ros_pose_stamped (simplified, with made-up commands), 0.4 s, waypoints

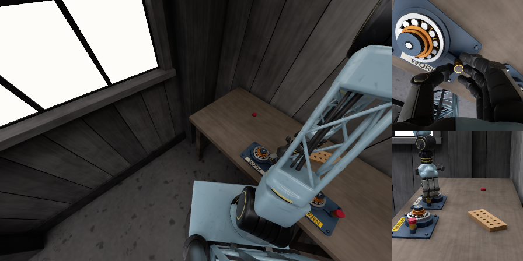R 355 -252 933, 0 0 -100, -23 -97 0, 18, tips 0 -19 176, 30 13 176, 0 22 179, -30 11 176. Base. Camera 12 209 1689, 58 5 -81, 9 -100 0
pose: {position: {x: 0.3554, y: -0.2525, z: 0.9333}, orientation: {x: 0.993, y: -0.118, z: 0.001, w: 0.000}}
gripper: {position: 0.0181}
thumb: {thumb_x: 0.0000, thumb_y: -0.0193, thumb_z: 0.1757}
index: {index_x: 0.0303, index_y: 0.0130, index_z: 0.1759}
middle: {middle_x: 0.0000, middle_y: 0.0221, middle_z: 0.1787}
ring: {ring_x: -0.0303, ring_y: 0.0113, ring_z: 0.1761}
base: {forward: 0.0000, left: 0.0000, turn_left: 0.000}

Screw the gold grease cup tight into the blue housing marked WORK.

pose: {position: {x: 0.3554, y: -0.2530, z: 0.9331}, orientation: {x: 0.846, y: -0.533, z: 0.001, w: 0.000}}
gripper: {position: 0.0033}
thumb: {thumb_x: 0.0000, thumb_y: -0.0124, thumb_z: 0.1737}
index: {index_x: 0.0303, index_y: 0.0140, index_z: 0.1769}
middle: {middle_x: 0.0000, middle_y: 0.0122, middle_z: 0.1757}
ring: {ring_x: -0.0303, ring_y: 0.0125, ring_z: 0.1773}
